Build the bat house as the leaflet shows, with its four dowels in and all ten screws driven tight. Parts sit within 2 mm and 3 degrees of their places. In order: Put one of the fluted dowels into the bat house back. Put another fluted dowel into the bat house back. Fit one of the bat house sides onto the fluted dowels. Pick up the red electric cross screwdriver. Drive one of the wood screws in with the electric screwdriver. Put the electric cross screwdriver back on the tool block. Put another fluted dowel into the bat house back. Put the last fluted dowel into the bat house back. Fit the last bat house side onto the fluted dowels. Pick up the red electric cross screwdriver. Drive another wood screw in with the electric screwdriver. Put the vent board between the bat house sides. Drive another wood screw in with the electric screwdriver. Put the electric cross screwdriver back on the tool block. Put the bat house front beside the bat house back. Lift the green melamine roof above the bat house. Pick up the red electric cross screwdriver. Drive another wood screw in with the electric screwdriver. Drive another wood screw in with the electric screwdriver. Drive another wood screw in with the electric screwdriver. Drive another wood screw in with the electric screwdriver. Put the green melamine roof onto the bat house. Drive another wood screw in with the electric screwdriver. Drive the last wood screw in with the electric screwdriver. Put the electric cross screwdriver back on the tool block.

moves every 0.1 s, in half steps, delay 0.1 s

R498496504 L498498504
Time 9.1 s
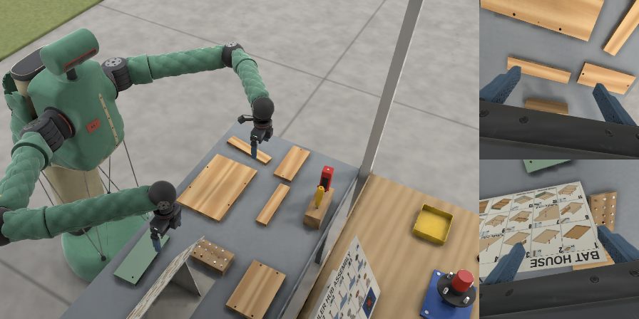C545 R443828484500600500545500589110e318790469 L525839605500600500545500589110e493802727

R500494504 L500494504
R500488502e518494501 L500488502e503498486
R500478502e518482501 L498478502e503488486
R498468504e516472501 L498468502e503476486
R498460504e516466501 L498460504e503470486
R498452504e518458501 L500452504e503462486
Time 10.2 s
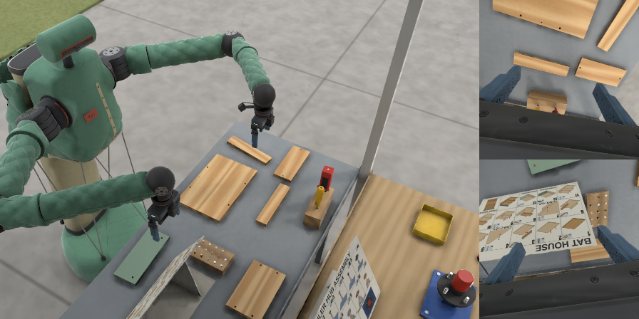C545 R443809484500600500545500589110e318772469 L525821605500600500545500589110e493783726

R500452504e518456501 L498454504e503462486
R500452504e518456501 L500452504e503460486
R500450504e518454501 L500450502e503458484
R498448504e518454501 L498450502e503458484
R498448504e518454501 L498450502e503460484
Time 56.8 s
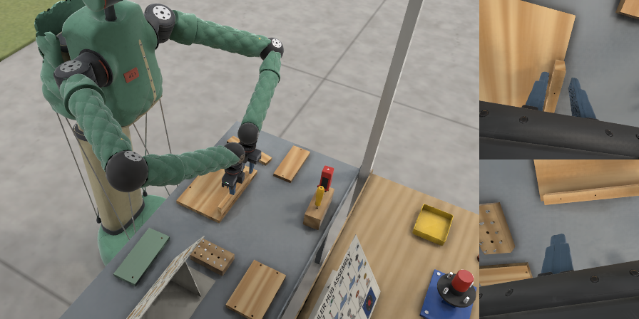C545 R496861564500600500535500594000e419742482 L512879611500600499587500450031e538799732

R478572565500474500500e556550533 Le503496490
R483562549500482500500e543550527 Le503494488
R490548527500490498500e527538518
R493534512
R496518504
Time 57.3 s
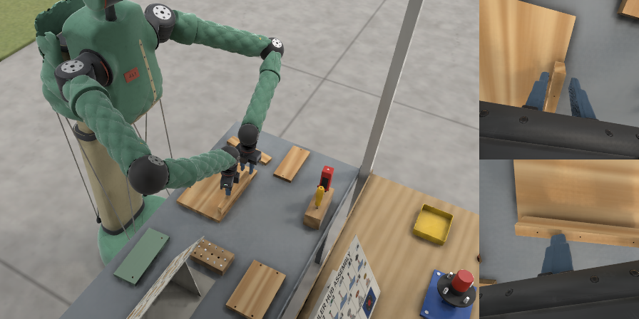C545 R492878576500600500517500599000e431753490 L512880612500600499587500450031e538798732

hold
R498500498
hold
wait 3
R496496496 L496498496
hold
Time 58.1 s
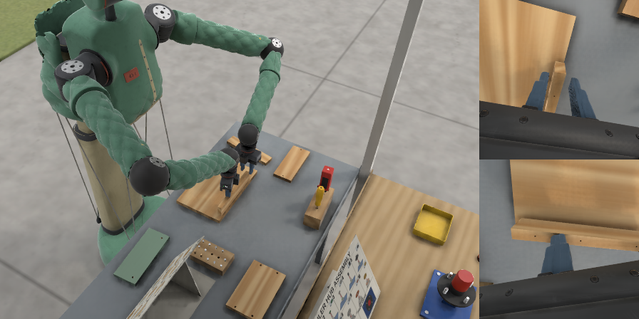C545 R492880577500600500517500598000e432755490 L512880611500600499587500450031e538798732

hold
hold
L498496500500500500468
R498504502
R498510500
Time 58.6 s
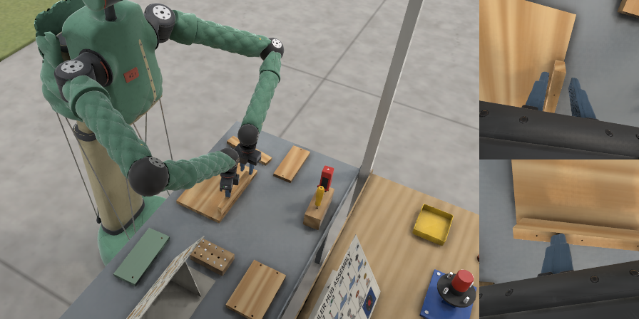C545 R492880576500600500517500598000e432755490 L512880611500600499587500450030e538798732

R496512500
R496512500
R496514500 L496502500
R496520500 L498510500
R496524500 L498514500
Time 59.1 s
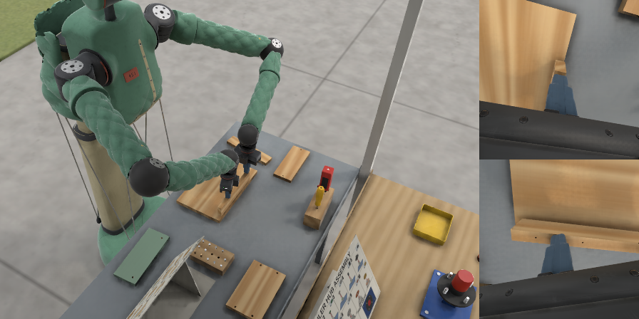C545 R492882576500600500517500598000e432757490 L512881611500600499587500450000e538798732

R498528502 L500512500
R498530502 L498512500
R498530502 L498514500
L498516500
R496528502 L498518500
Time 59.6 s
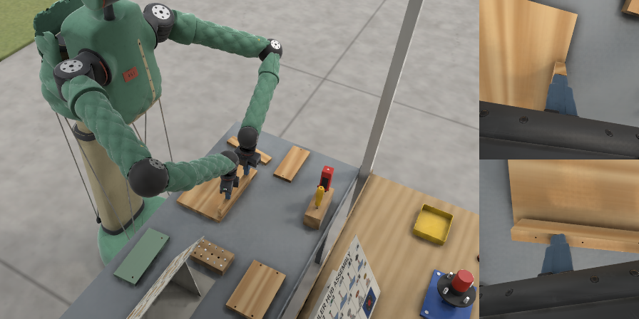C545 R492884576500600500517500598000e432758490 L512884611500600500587500450000e537800731

R496530502 L498520500
R496530502 L498524500
R496530502 L498526500
L498528500
R496530502 L498530500
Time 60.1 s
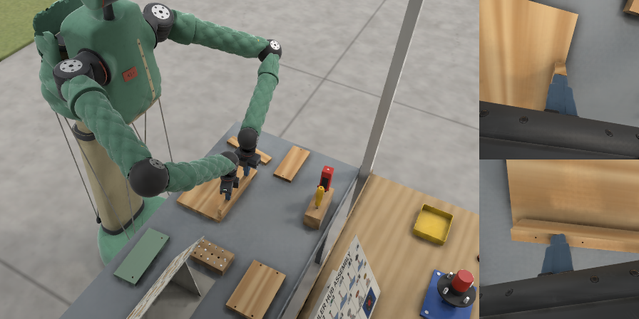C545 R492885576500600500517500598000e433759491 L512885611500600500587500450000e537801731

R496530502 L498530500
R496532502 L498530500
L498532500
R496532502
L498534500
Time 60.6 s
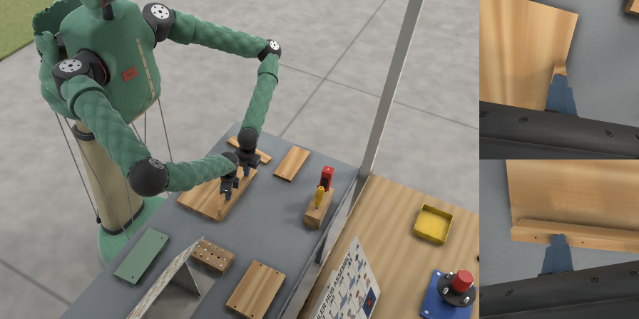C545 R492885576500600500517500598000e433760491 L512885611500600500587500450000e537801731

R496534502
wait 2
R496518502502498500540 L498518500
R496498502502500500540 L498500500
R500466500500502500540 L500468502
R506432500500508500540 L503438510
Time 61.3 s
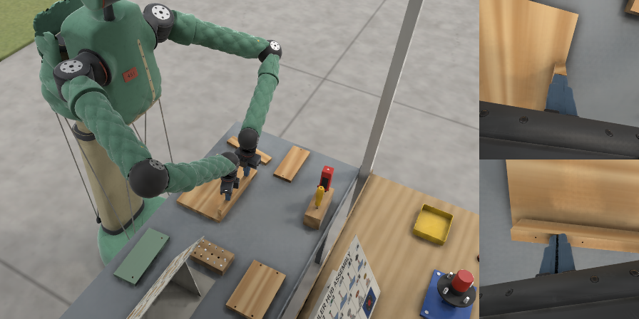C545 R492885576499600500518500598013e432760491 L512885611499600500587501450000e537801731

R524420505500530498540 L516432543
R544436509500552498523 L533452580
R562454510500566500500e529496520 L552476605e486456599
R570466506500568500500 L559492614
R576472504500570500500 L567498618
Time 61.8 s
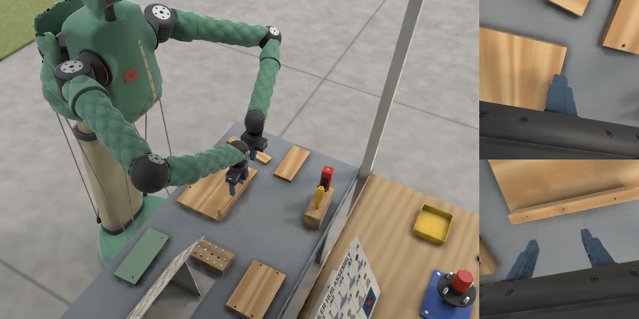C545 R503869577500600500553500585065e433753491 L521874628500600499587499450000e536792747

R572474502500568500500 L566496612
R570472502500568500500 L564494610
R568468502500568498500e534504528 L556494605e465462580
R566468504500568498500e536502530 L547494593
R568468502500568498500e540502534 L538494572
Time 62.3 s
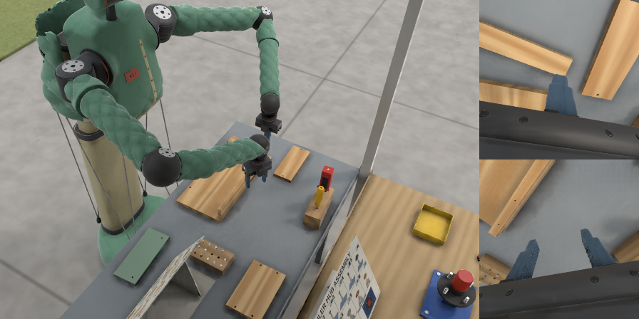C545 R522862578500600500592500538065e440753496 L537873657500600499587500450000e526781775

R570472502500570500500 L527496550
R570470502500570498500 L516498529
R570468504500568498500 L505498512
R568470502500568498500
R570468504500570500500
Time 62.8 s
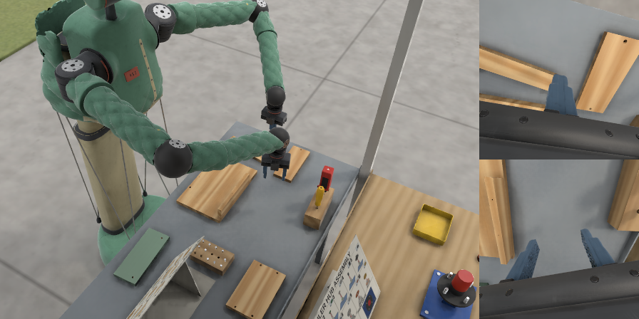C545 R541855579500600500597500476065e448752504 L543873667500600499587500450000e520777785

R566470502500568500500e545502547
R570468504500568498500e545498551
R568468504500568498500 L498496500
R570466504500570498500
R568468504500568500500
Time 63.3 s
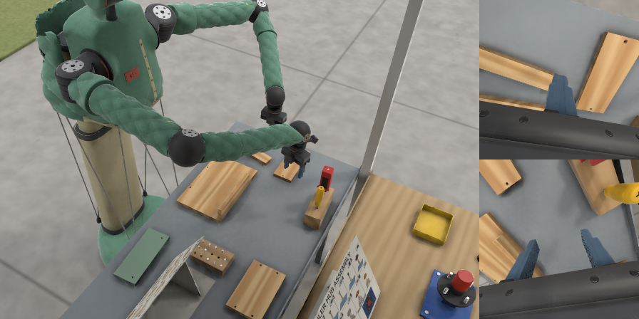C545 R560847581500600500565500424065e457750514 L543872667500600499587500450000e520777785

R568470502500568500500
R570468502498570498500
R568468504498568498500
R568466504500568498500
R566468502500568500500
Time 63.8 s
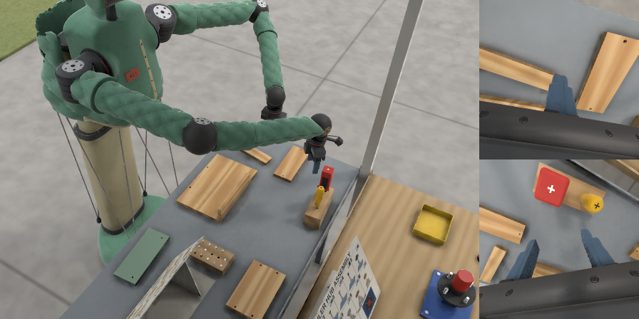C545 R579840582500600500509500400065e467749527 L543873666500600499587500450000e520777785

R566472502500568500500
R558494503498560498500
R544520503498546498500
R522532501498526500500
R506528498500510500500
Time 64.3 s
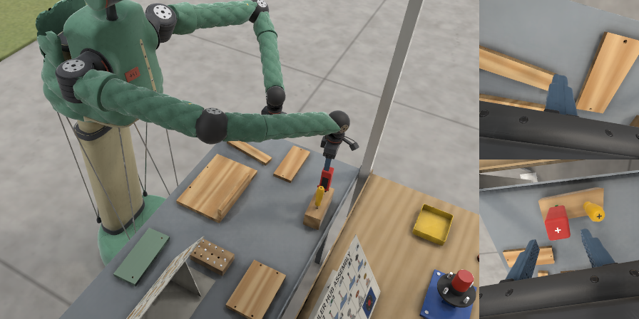C545 R594839583500600500459500409065e475751542 L543873667500600499587500450000e520777785

R498512496
hold
hold
hold
R496498502
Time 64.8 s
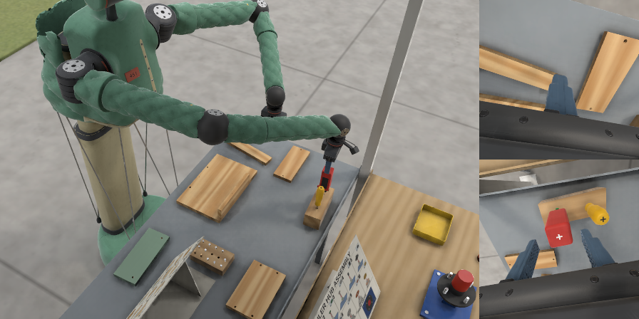C545 R595842583500600500457500410065e476754544 L543872666500600499587500450000e520777785

hold
R496504500
R494514500500500498500
R492530502
R492544502
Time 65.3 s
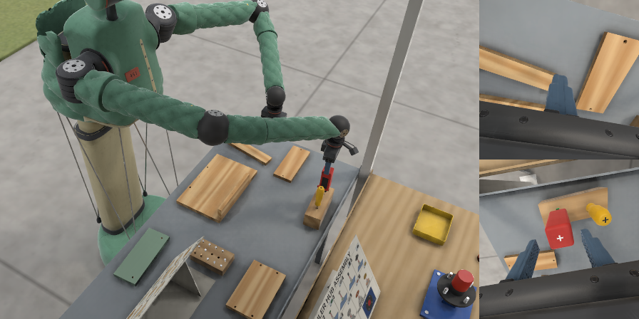C545 R594844583500600500457500410065e476755544 L543873666500600499587500450000e520777785

R494552502
R496552500
R496554500
R496552500
R496544500
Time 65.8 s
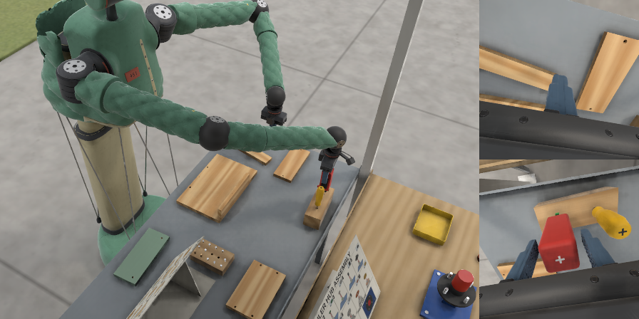C545 R594858583500600500457500410065e477763546 L543873666500600499587500450000e520777785

R496532500
R496514498
R496504498
hold
R496496500
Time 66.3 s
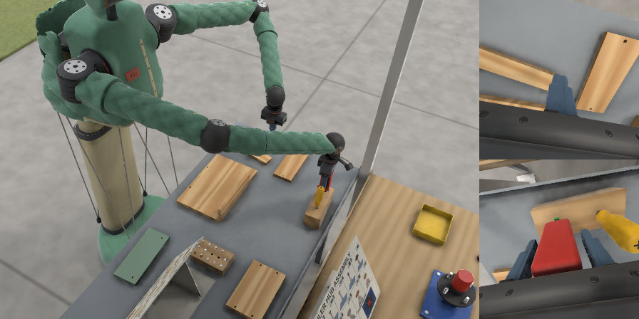C545 R594865583500600500457500410065e477768548 L543873666500600499587500450000e520777785

hold
R496496500500498498460
R496496500500500498460
R496496500500500500460
R496496500500500500460
R496496500500500500460
R496496500500500500490
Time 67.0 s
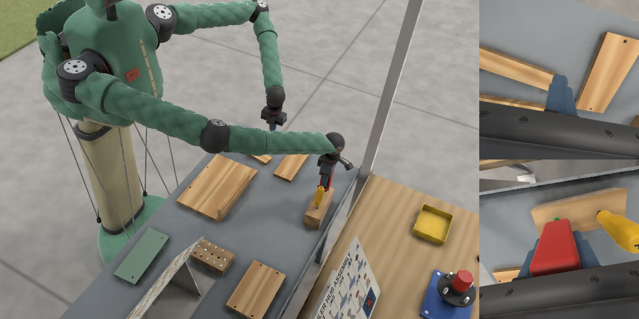C545 R594865583501600500458500409042e477768548 L543873666500600499587500450000e520777785

R496488498500500500490
R496472500500500500490
R496446500e511482521
R496420500
R490404497
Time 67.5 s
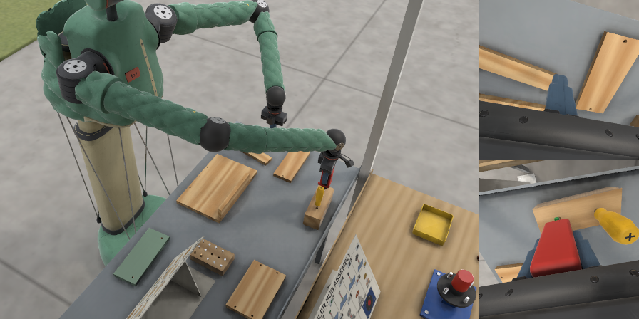C545 R594859583501600500458500409042e477764546 L543873666500600499587500450000e520777785

R478404497
R448426493
R407462487500502500500
R373486481
R357494480500502502500
